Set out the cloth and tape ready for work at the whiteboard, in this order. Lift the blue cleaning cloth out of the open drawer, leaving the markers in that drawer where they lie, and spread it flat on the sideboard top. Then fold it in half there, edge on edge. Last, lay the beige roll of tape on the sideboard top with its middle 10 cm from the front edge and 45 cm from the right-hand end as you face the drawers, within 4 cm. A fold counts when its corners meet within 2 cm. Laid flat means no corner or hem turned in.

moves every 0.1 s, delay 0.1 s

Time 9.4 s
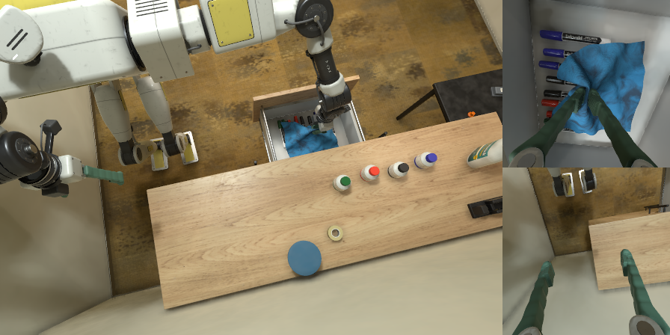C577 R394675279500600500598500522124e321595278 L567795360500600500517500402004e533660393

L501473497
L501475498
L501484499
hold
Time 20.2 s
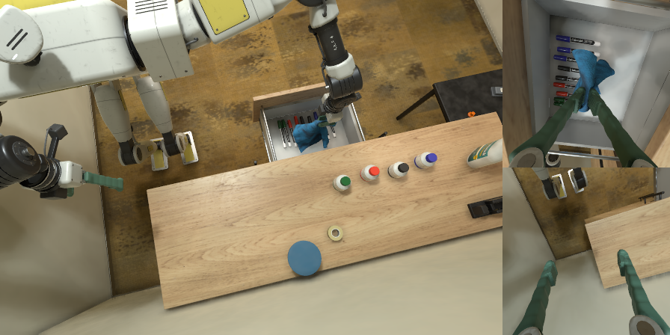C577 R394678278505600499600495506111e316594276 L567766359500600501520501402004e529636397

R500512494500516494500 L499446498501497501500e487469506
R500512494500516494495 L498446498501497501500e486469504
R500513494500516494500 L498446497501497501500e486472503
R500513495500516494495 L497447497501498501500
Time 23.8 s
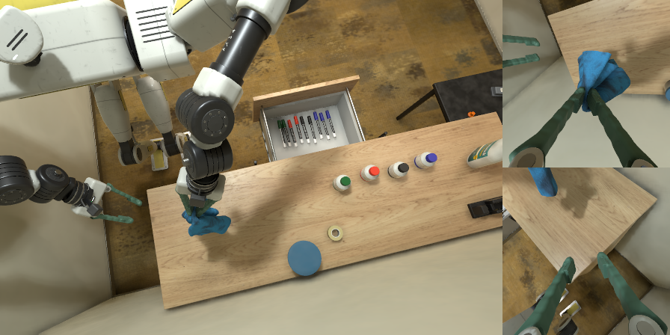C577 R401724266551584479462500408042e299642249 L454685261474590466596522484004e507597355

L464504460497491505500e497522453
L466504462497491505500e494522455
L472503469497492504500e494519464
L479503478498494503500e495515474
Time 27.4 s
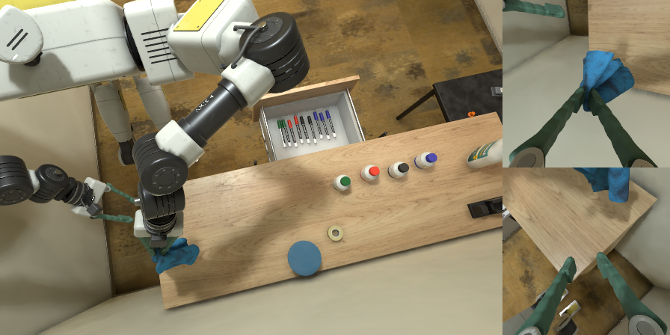C577 R401724266551584480462500407039e298642249 L433688238472586457595531501004e504610327

hold
L503511501
L506524502
L508534502
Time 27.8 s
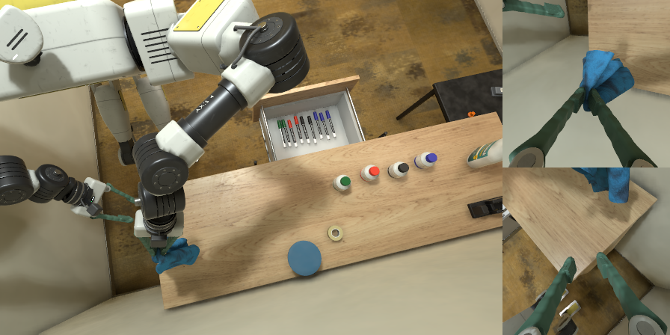C577 R401724266551584480462500407039e298642249 L433689239473586457595531501004e504610327

L511538502
L513539503
L516538504500500499500
L520535505500500498500
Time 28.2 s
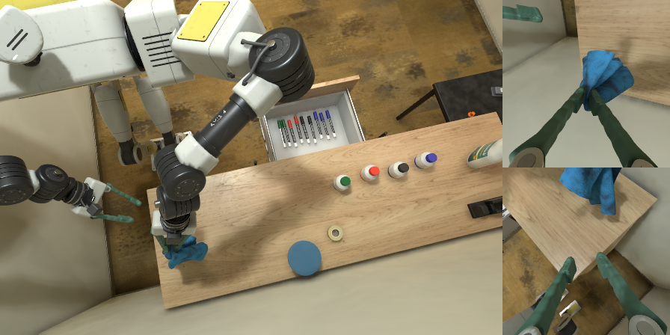C577 R401724266551584480462500407039e298642249 L438705240472586457595531501004e509618325

L524534506501499497500
L525533506502500496500
L526533506502500495500e509517501
L527533506501500495500
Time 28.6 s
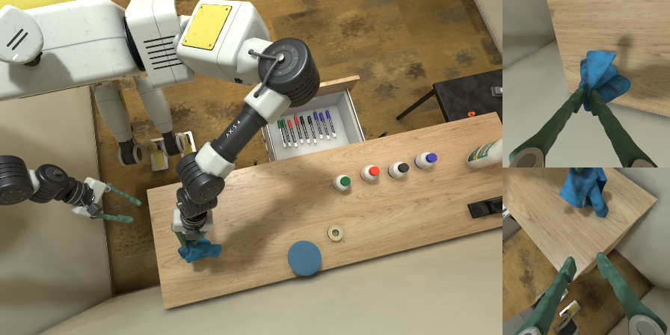C577 R401724266551584480462500407039e298642249 L447720242476588458596527501004e513625326

L528532507501500496500
L528530507501500496500
L529528507501500496500
L531526507501499497500
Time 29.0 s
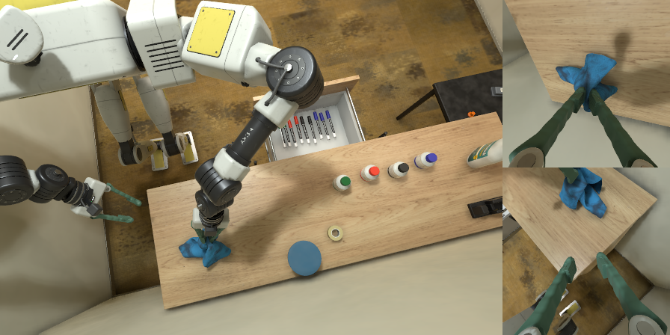C577 R401724266551584480462500407039e298642249 L459734244481590460598521501004e517632328

L533523507
L536521508500500499500
L537518509500500499500
L538515509
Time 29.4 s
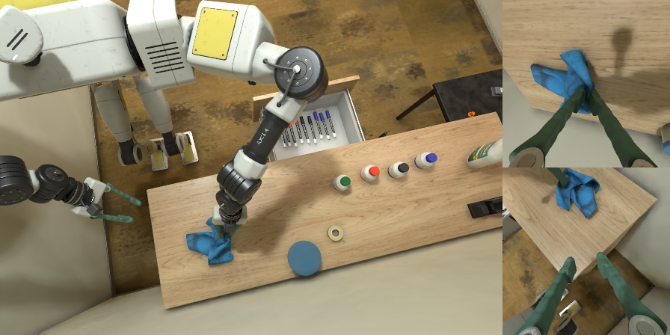C577 R401724266551584480462500407039e298642249 L473744248483590461598519501004e522638334

L536514509
L531511507
L524506505500500499540
L514502503500500499540
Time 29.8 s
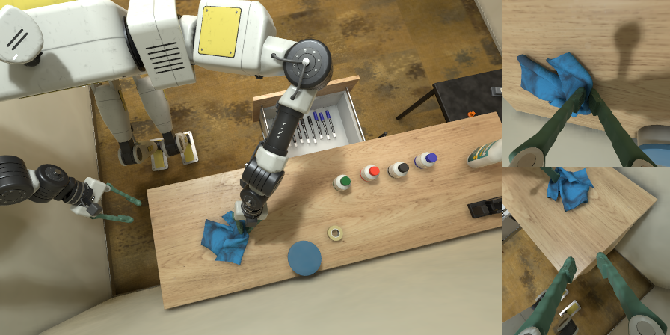C577 R401724266551584480462500407039e298642249 L488750251483590460598519501004e527643342

L505500501500500500540
L500499500500500500540
L499498500500500499530
L500489500
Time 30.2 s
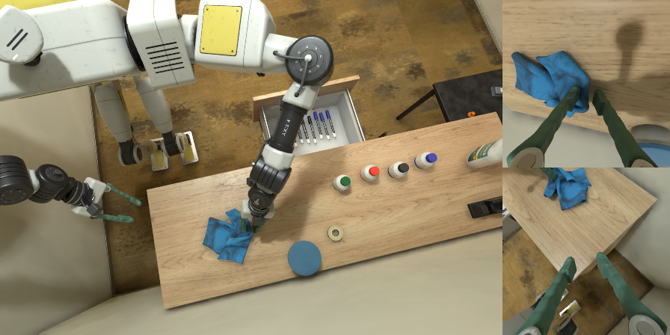C577 R401724266551584480462500407039e298642249 L492751252483590461598518501033e528643344

L500479500
L500470501500501500500
L501466502500504499497e501489511
L503469504499508496500
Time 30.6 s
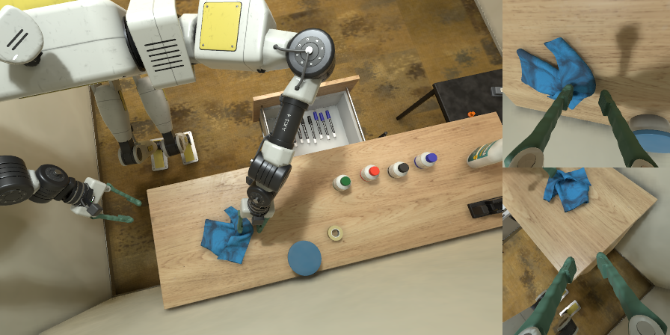C577 R401724266551584480462500407039e298642249 L492743252484590460598518500050e528640347

L504475506498512494494
L505478508498514494500
L505478508498515494500
L505479507498514494500
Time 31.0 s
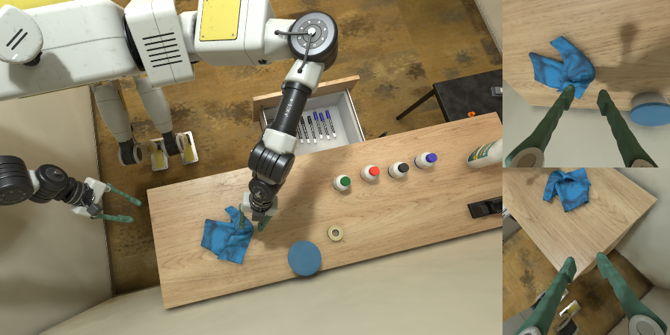C577 R401724266551584480462500407039e298642249 L494731255484590460598510484044e529636352

L504481506498513494496
L503485505499510495500
L502489504499507497500
L501494502500504499500
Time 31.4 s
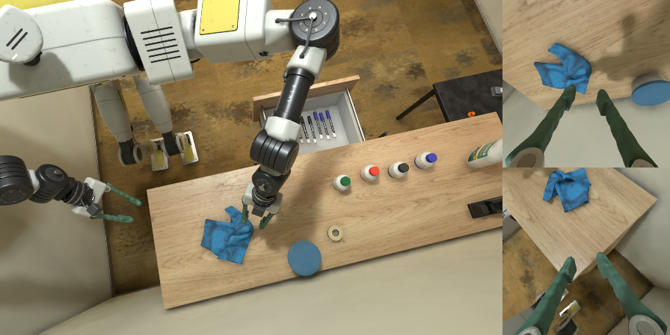C577 R401724266551584480462500407039e298642249 L495722258484590460594501466040e529633357

hold
hold
hold
R507502496500499499500 L497502501500504499500
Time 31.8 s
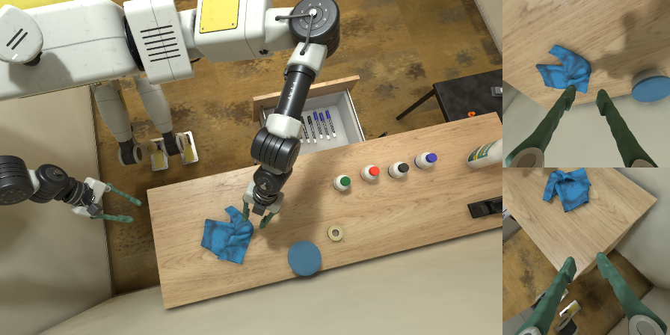C577 R401724266551584480462500407039e298642249 L496721258484591461593500462040e529632358

R514504491499498498500 L494505502500509499500
R519506487499497497500 L491509503500513499500
R523508484499496496500 L490510504500516499500
R526509482499496495500 L489511505501517499500
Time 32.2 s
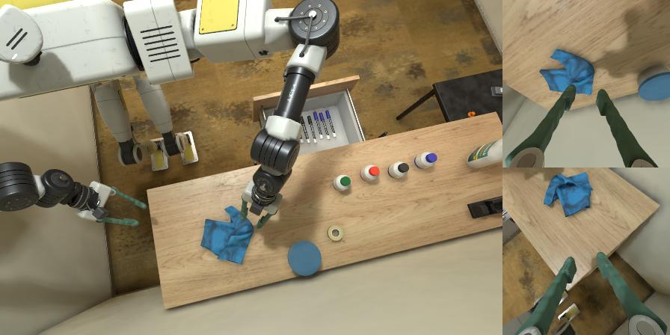C577 R406725263553582480465500406039e299645248 L493723259480591463588499452040e529632357

R529509481499495494497 L489511505501517499500
R530509480499495494500 L489511505501517499500
R530509480498495494500 L489510505501518499500
R530509480498495494500e508517500 L489511505501518499500
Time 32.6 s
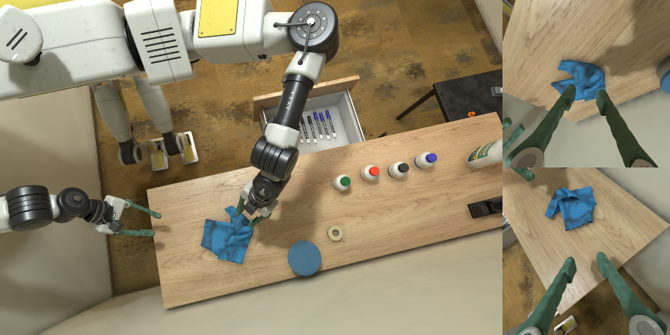C577 R418729255560578484472502404038e301655247 L489728261474592470573498431040e528632353

R529509480499495494500e508516500 L489511505500517499500e497502488
R529509480499496493500e509518500 L489511505500517499500e497502488
R530509481498496493500 L489511506501517499500
R530509481498495494500 L489510505501518499500
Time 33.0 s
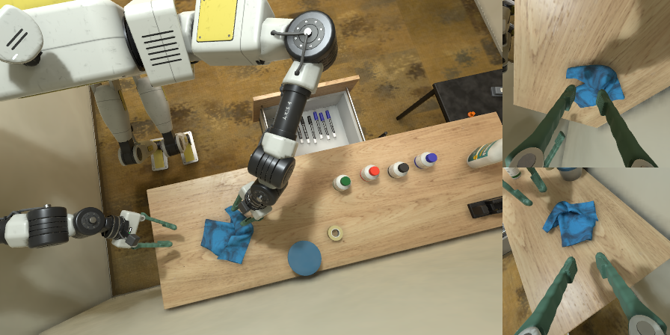C577 R431733246567573487478502402036e305662247 L484732263468592479552498415040e526632348

R530509480499495494497 L489511505501518499500
R530509480499495494500 L489511505501517499500
R530509480498495494500 L489510505501517499500
R530509481498496494500 L489511505500517499500
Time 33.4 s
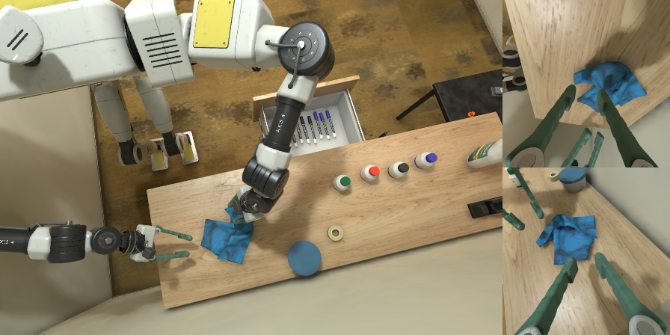C577 R444737238574567491486502401033e313669248 L479737265466593489528499404040e523630340

R529509481499496494500 L489511505500517499500
R526508483499496495500 L490510505501517499500
R523507485499496495500 L491509505501516499500
R518505489499497496500 L492508504501513499500
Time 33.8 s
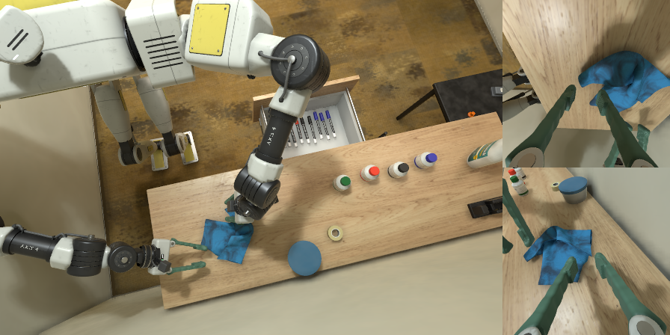C577 R456741229579561495493501400033e323675251 L474742268465594499502499400040e519629332

R513504491499499497500 L494506503500509500500
R507501495499500498500 L497503502500505500500
R503501499
hold
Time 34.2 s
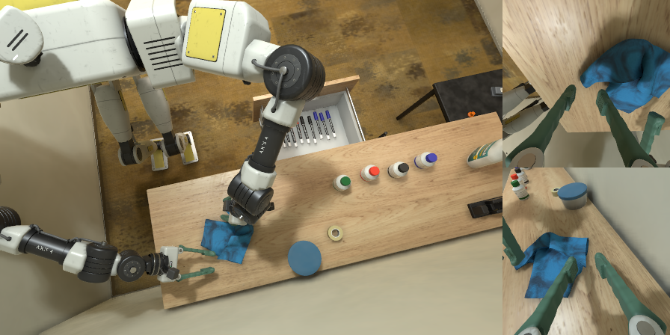C577 R462743226582558497496500400033e329678254 L472744269466594504487500401040e516629328

hold
R500508495 L499506500
R500516490 L498513501
R501520492 L498516501
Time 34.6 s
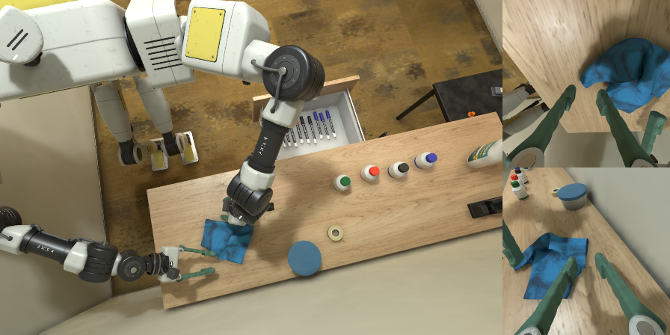C577 R462744225582557496496500400033e330678254 L472745269466594504487500401040e516629327

R501517497 L498515500
R500512504 L498514500500499500500
R500505508 L498512501500499500488
R500502510 L498508501
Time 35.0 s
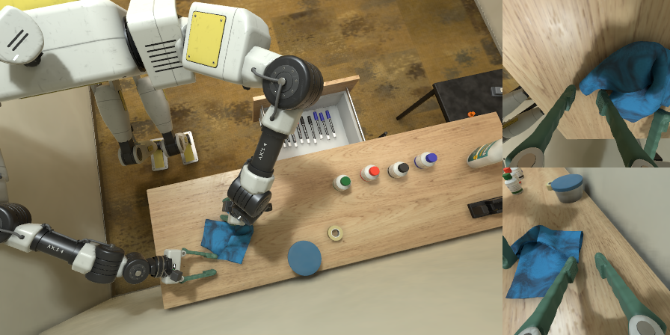C577 R462751223582557497496500400033e332683256 L471752269466594504488500401040e516633325

R500501511 L499504500499500500474
R500500512 L500501500
R501500511 L500500500500500500500
R500500507
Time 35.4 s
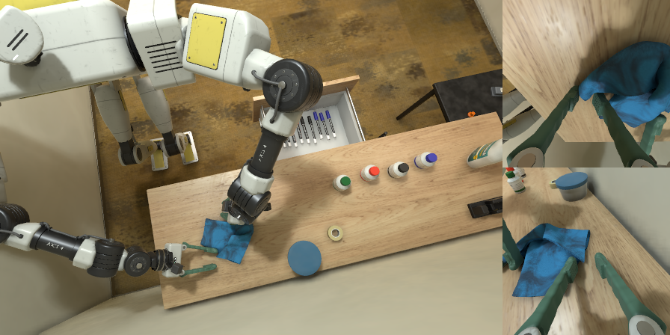C577 R462751228582557496496500400033e330683255 L470754269466594504488500401018e516634325

hold
hold
L500500500500500500493
L500500500500500500493
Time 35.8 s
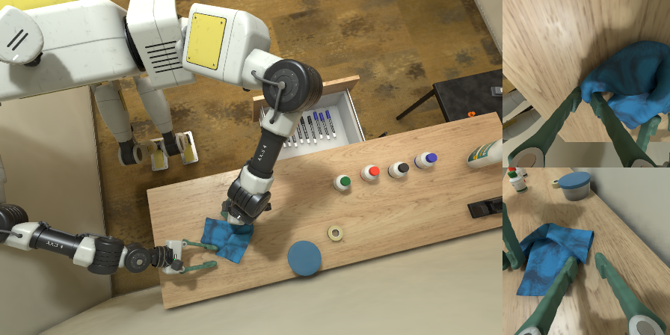C577 R462751230582557496496500400033e329683255 L470754269466594504488500401014e516634324

L500500500500500500493
hold
hold
L500500500500500500495
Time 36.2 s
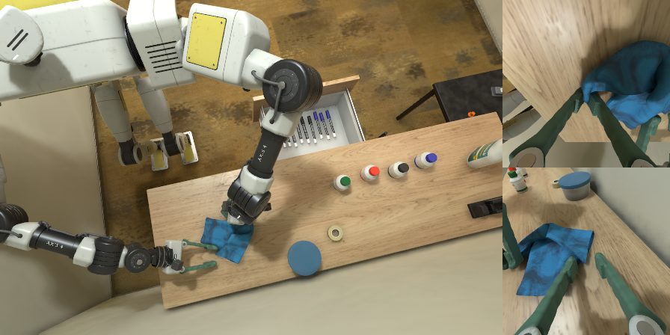C577 R462751230582557497496500400033e329683255 L470754269466594504488500401002e516634324

hold
hold
hold
hold
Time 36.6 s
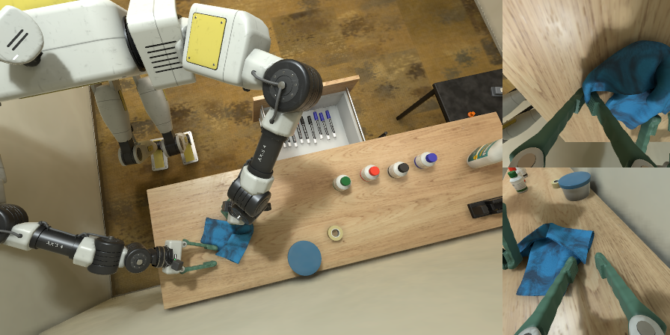C577 R462751230582557497496500400033e329683255 L470754269466594504488500401000e516634324

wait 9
R502500500500500500507 L500500500500500500534
R504499501
R506498502 L501499500500501501500
R508498502 L501498500
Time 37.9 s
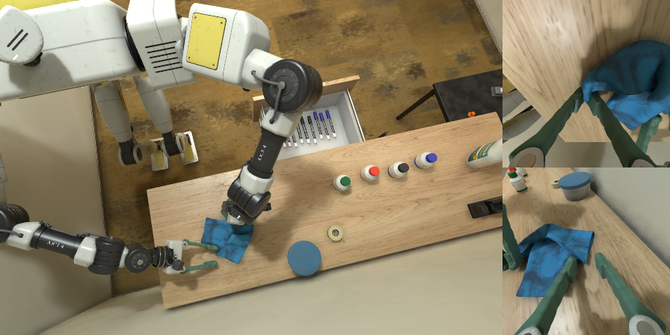C577 R463751230582557497496500400033e330683255 L470754269466594504488500401011e516634324

R508498502 L502495500500500500500
R507498502 L503493500
R504498501500500500500
R502499501
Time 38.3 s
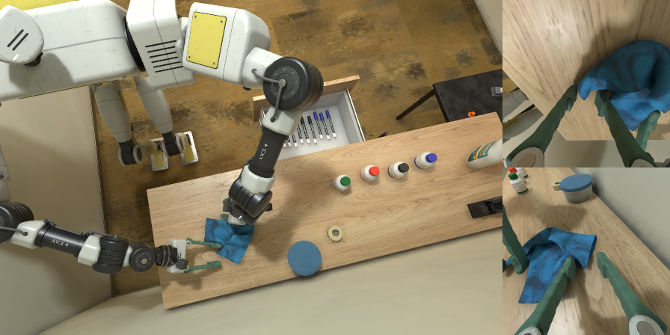C577 R466750231582557497496500400040e333683257 L471752269466594504487500401034e516633325

L500500500
R500500500500500500481 L500500500500500500486
R500500500
hold
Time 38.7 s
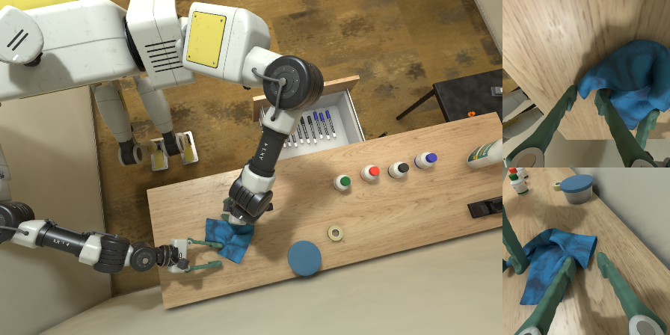C577 R467750231582557497496500400039e334683257 L471752269466594504487500401032e516633325

hold
hold
hold
R500500500500500500490 L500500500500500500490
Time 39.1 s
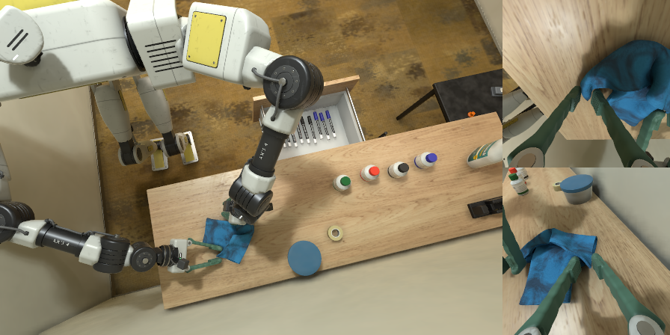C577 R467750231582557497496500400021e334683257 L471752269466594504487500401020e516633325

R500500500500500500490 L500500500500500500490
R500500500500500500493 L500500500500500500494
R500500500500500500494 L500500500500500500495
L500500500500500500495
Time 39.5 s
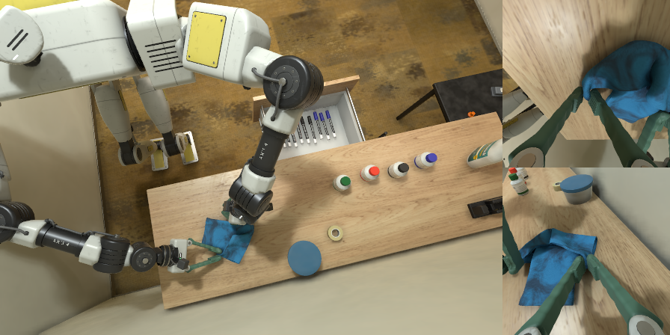C577 R467750231582557497496500400003e334683257 L471752269466594504487500401010e516633325

L500500500500500500495
hold
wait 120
R496490497 L501493498498504500500
R492480495500501501500 L503485495495508500500
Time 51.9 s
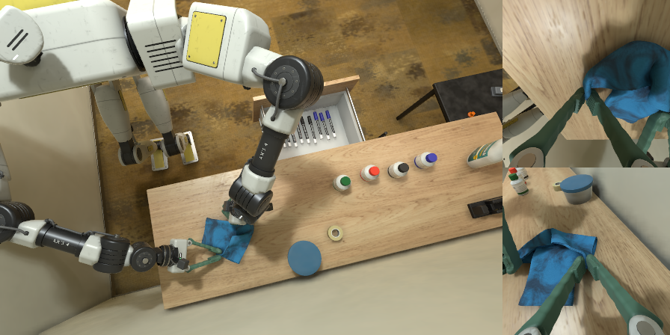C577 R467750231582557497496500400003e334683257 L471752269466594504487500401002e516633325

R490473493 L503478493493511500500
R489473493500501502500 L504474492492513500500e502487511
R490472492 L505472492491514499500
R490473492501501501500 L505471491491515500500
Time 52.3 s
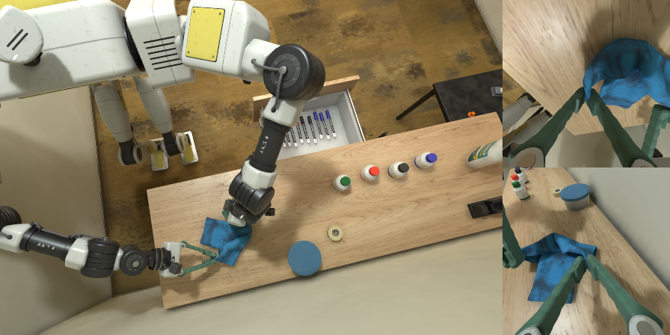C577 R463740228581559495495500400003e329676254 L473743267466594500472490404001e516628329

R489473493501501501500 L505471491491515500500
R489472492500501501500 L505471491491515500500
R489473492500501502500 L505472491491515500500
R490472492 L505472490490515500500
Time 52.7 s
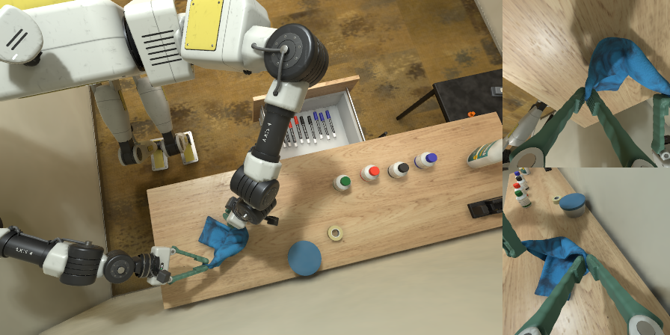C577 R458728225580560494493500400003e324668251 L475730263466594495452478415001e516621334

R490473491500501501500 L504473489490515499500
R490476492500501502500 L504475488491515499500
R491479492501502502500 L504477486491514498500
R492483493501503502500 L505479485490513497500
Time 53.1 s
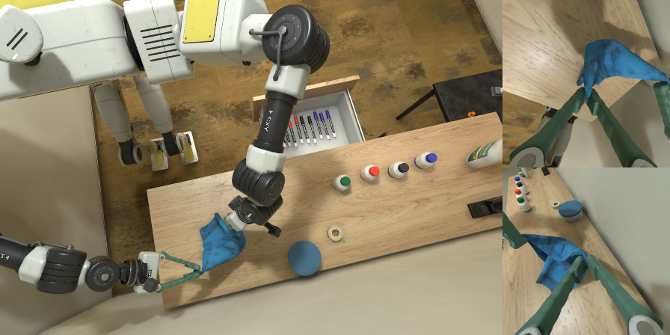C577 R454717221579562493491500400003e321660250 L477719258465593489434467432001e515616338

R494485494 L505481483490513496500
R494485494500503501500 L505483482490514495500
R493485493500503502500 L504484481489514495500
R493485493500503502500 L504484480489513495500
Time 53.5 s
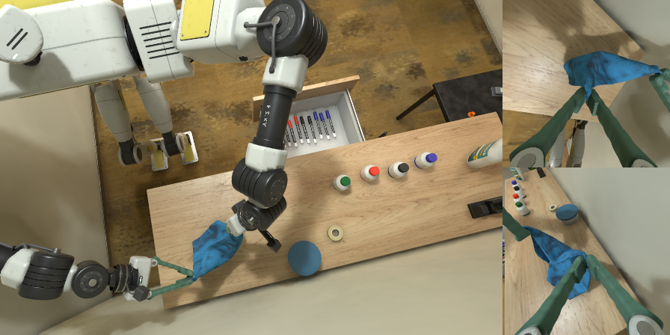C577 R451710218577563490487500401003e319655250 L479710251467593482420463452001e512611338

R494484493500503502500 L505485481489513496500
R494486493501503502500 L505484480489513496500
R494485492501503502500 L505484480489513495500
R493485492500503502500 L504484480489513495500
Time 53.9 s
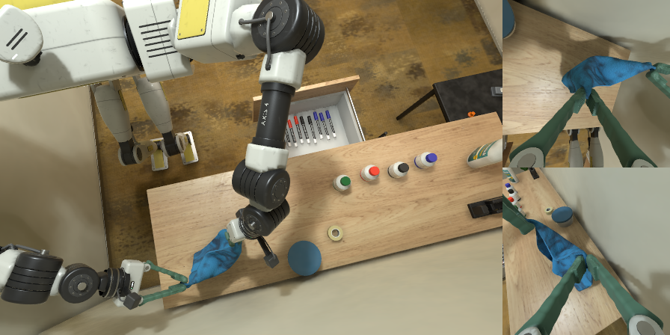C577 R448703215575565487483500401003e319650250 L481704243469591474411462476001e510608338

R493485492500503502500 L504484480489513495500
R494486492500503502500 L504485480490513496500
R494486493501503502500 L505484480490513496500
R494485493501503502500 L505485481489514495500e499501498
